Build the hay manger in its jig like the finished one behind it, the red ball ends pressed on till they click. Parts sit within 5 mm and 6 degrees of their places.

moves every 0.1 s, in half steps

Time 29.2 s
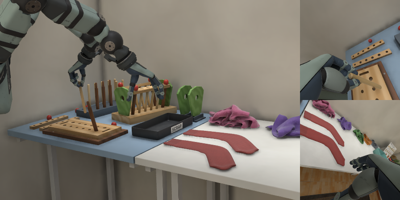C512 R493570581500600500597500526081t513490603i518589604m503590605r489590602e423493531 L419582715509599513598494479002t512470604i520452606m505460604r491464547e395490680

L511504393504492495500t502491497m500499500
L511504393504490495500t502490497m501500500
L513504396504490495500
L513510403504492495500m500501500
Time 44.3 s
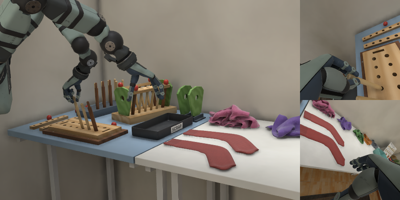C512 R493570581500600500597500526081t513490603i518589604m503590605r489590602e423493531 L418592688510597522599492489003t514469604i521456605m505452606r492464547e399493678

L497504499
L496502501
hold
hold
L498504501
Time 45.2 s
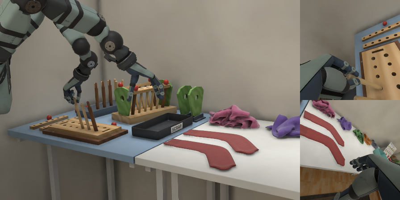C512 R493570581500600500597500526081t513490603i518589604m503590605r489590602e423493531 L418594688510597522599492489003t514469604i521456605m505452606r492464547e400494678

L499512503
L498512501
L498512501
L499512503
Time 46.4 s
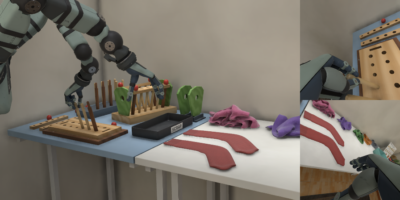C512 R493570580500600500597500526081t513490603i518589604m503590605r489590602e423493531 L419599689510597522599492489003t513470604i520456605m505452605r492464547e403497679

L498502501
hold
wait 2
Lt500494498i499502499m500504498
L497500499t500499500i500501500m500501500
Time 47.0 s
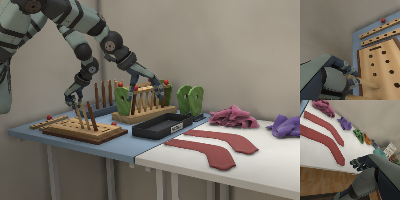C512 R493570581500600500597500526081t513490603i518589604m503590605r489590602e423493531 L419599689510597522599492489003t513470605i520456605m505452605r492464547e403497679

L497498499t500501500i500499500m500499500
L497496499
L496488498t500501500i500499500m500499500
L492476496i500499500
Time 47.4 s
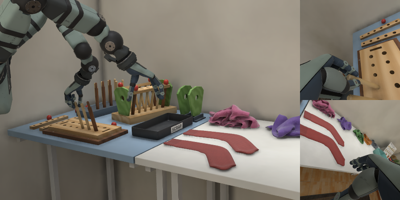C512 R493570581500600500597500526081t513490603i518589604m503590605r489590602e423493531 L419597689510597522599492489007t513472605i520454605m505450606r492464547e402496679

L490460492t500504500i500496500m500496500
L491446494t500508499i500489499m500492499r500501503
L492442520499506503500t500510499i500487500m500489499r500501504
L497448551499516506500t500511499i500486500m500489499r500500505
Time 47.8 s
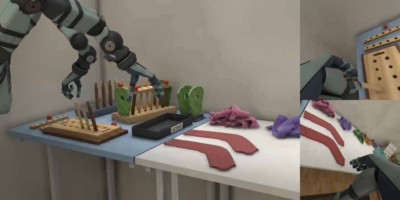C512 R493570581500600500597500526081t513490603i518589604m503590605r489590602e423493531 L417586690510597521599493487021t513478604i520446605m505444605r492465549e396489677

L501470582497522507500t500508500i500490500m500492500r500501505
L505492601497524507500i500494500r500501504
L506500610497526507500r500501503
L506500610496528508500r500501502
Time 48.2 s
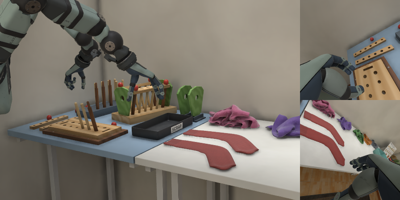C512 R493570581500600500597500526081t513490603i518589604m503590605r489590602e423493531 L418582710508598517595497470037t513486604i520436605m506436605r492466554e395489676

L505500609496528508500
L503500610497526507500
L505502609497526507500
L505502609496528505500
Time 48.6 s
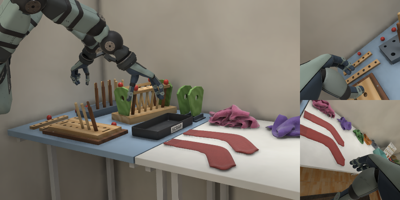C512 R493570581500600500597500526081t513490603i518589604m503590605r489590602e423493531 L420582731506599513589501454038t513486604i520436605m506436605r492467555e399493681

L505500609496528505500
L505500609496528505500
L507500608496528505500
L507500608496526505500
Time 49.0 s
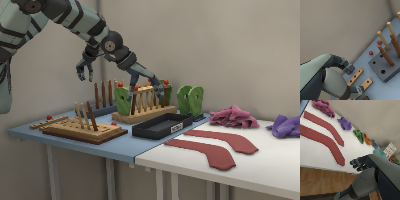C512 R493570581500600500597500526081t513490603i518589604m503590605r489590602e423493530 L422582758504600507576502435038t513486604i520436605m506436605r492467555e401501690

L507500608495526503500
L507500608495528503500
L504500607497528502500
L504502604497526502500
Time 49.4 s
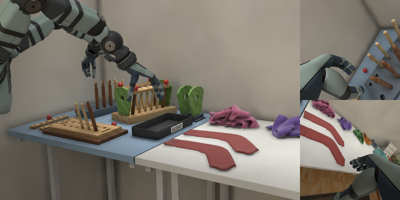C512 R493570581500600500597500526081t513490603i518589604m503590605r489590602e423493530 L424582781501600503561501421038t513486604i520436605m506436605r492467555e402512701

L506510600494524502500
L507520588496522501500
L502532552498514501500
L500540517500506500500
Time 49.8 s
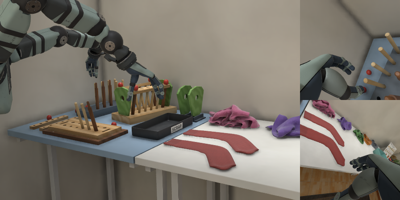C512 R493570581500600500597500526081t513490603i518589604m503590605r489590602e423493530 L425586800499600499548499412038t513486604i520436605m506436605r492467555e399531714

L499526498
hold
hold
L498500497
